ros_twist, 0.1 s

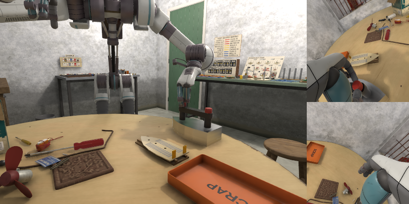R 613 -211 423, 0 0 -100, 100 0 0, 119, tips 21 -14 152, 30 130 154, 6 130 155. L 548 261 115, -2 0 -100, -82 58 1, 9, tips 23 -36 133, 27 -78 135, 9 -53 81. Base. Camera 1236 -54 291, -95 25 -21, 25 97 0

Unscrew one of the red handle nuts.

right_twist: {linear: {x: 0.000, y: 0.000, z: 0.000}, angular: {x: 0.00, y: 0.00, z: 0.00}}
right_gripper: {position: 0.119}
right_thumb: {thumb_x: 0.000, thumb_y: 0.000, thumb_z: 0.000}
right_index: {index_x: 0.000, index_y: 0.000, index_z: 0.000}
right_middle: {middle_x: 0.000, middle_y: 0.000, middle_z: 0.000}
left_twist: {linear: {x: -0.006, y: -0.003, z: -0.005}, angular: {x: -0.03, y: 0.08, z: 1.78}}
left_gripper: {position: 0.000}
left_thumb: {thumb_x: 0.000, thumb_y: 0.000, thumb_z: 0.000}
left_index: {index_x: 0.000, index_y: 0.000, index_z: 0.000}
left_middle: {middle_x: 0.000, middle_y: 0.000, middle_z: 0.000}
cmd_vel: {linear: {x: 0.000, y: 0.000}, angular: {z: 0.00}}
